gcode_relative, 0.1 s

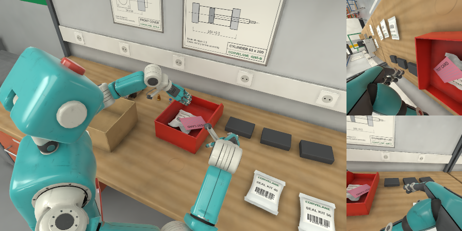R 435 21 278, -13 70 -71, 98 18 0, 63, tips 10 -8 81, 16 69 82, 4 70 83, -6 27 43, -14 26 39. L 415 313 225, 46 54 -71, -55 79 25, 63, tips 10 7 81, 14 -70 82, 3 -70 83, -9 -71 81, -18 -68 68. Camera 175 -374 777, 22 72 -66, 95 -30 -1

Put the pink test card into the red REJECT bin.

M2
